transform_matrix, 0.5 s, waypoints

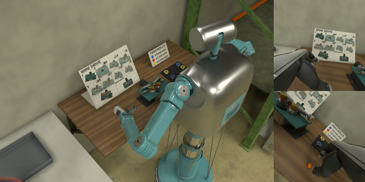R 307 -258 60, 0 0 -100, 100 -1 0, 17, tips 15 24 124, 15 69 125, 7 43 74. L 349 315 157, 26 -70 -67, -94 -35 0, 54, tips 15 0 125, 15 -94 125, 6 -43 74. Base. Camera -483 970 1461, 50 -46 -73, -67 -74 0
right matrix: 0.007 1.000 0.000 0.307 1.000 -0.007 0.000 -0.258 0.000 0.000 -1.000 0.060; gripper: 0.017; thumb: 0.015 0.024 0.124; index: 0.015 0.069 0.125; middle: 0.007 0.043 0.074
left matrix: 0.234 -0.938 0.256 0.349 -0.629 -0.347 -0.695 0.315 0.741 0.002 -0.671 0.157; gripper: 0.054; thumb: 0.015 0.000 0.125; index: 0.015 -0.094 0.125; middle: 0.006 -0.043 0.074
base: 0.000 0.000 0.000

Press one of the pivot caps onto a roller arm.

right matrix: 0.007 1.000 -0.002 0.307 1.000 -0.007 0.000 -0.256 0.000 -0.002 -1.000 0.016
left matrix: 0.234 -0.938 0.256 0.349 -0.629 -0.347 -0.695 0.315 0.741 0.002 -0.672 0.157
